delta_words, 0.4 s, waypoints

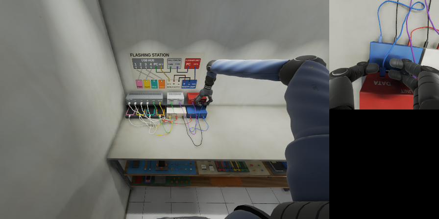R 347 630 810, -4 100 1, -100 -4 -5, 23, tips 0 -23 157, 15 22 160, -15 22 160. Base. Camera 758, 0 65 76, 100 0 0

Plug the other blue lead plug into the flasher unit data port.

R right 1 down 2 near 1 ccw 1 tipright 1 close 2t500501500i500498499m500498500 B500500500
